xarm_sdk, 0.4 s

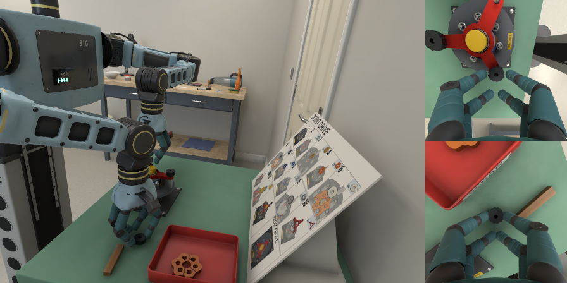R 409 -192 18, 0 0 -100, -56 -83 0, 20, tips 19 -18 131, 19 18 131, -19 7 127, -19 -7 127. L 335 31 97, 0 0 -100, -100 -5 0, 30, tips 19 23 130, 19 -23 131, -19 -11 127, -19 11 127. Base. Camera 647 -584 403, -20 92 -34, 97 24 9
right.set_servo_cartesian([409.2, -191.8, 17.9, -179.8, 0.1, -34.3])
right.set_gripper_position(154)
right.move_thumb(18.8, -18.5, 131.0)
right.move_index(18.6, 17.9, 130.6)
right.move_middle(-18.6, 6.7, 127.5)
right.move_ring(-18.6, -7.1, 127.4)
left.set_servo_cartesian([334.8, 30.8, 97.4, 179.7, -0.2, -87.1])
left.set_gripper_position(225)
left.move_thumb(19.1, 22.8, 130.2)
left.move_index(18.6, -22.9, 130.6)
left.move_middle(-18.6, -10.9, 127.4)
left.move_ring(-18.6, 11.0, 127.1)
base.move(0.0, 0.0, 0.0)

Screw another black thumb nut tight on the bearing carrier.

right.set_servo_cartesian([409.2, -192.1, 17.9, -179.8, 0.2, -34.4])
right.set_gripper_position(43)
right.move_thumb(18.8, -10.7, 128.6)
right.move_index(18.6, 4.9, 125.6)
right.move_middle(-18.6, 4.5, 126.7)
right.move_ring(-18.6, -4.9, 126.6)
left.set_servo_cartesian([318.4, 18.1, 97.4, 179.9, -0.1, -20.6])
left.set_gripper_position(228)
left.move_thumb(19.1, 22.6, 130.4)
left.move_index(18.6, -23.8, 130.5)
left.move_middle(-18.6, -21.5, 130.8)
left.move_ring(-18.6, 21.3, 130.5)
base.move(0.1, -0.1, 0.0)
